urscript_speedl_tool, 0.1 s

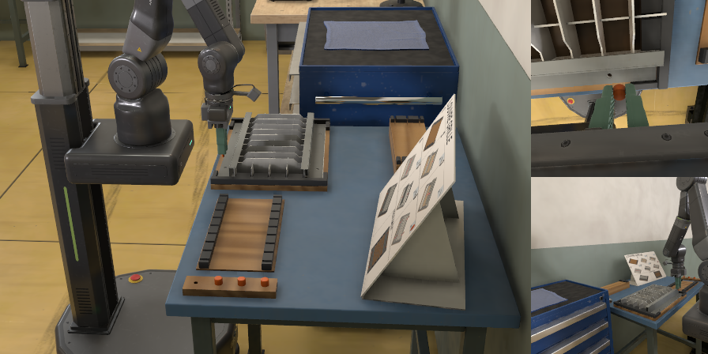R -128 773 1689, 0 100 -1, -9 -1 -100, 13. Base. Camera 853, -1 45 89, 100 3 0

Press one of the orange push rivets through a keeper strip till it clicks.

speedl(in_tool([-0.002, -0.028, 0.073, 0.00, 0.00, 0.00]), a=5)
rq_move(255)
set_base([0.000, 0.000, 0.00])
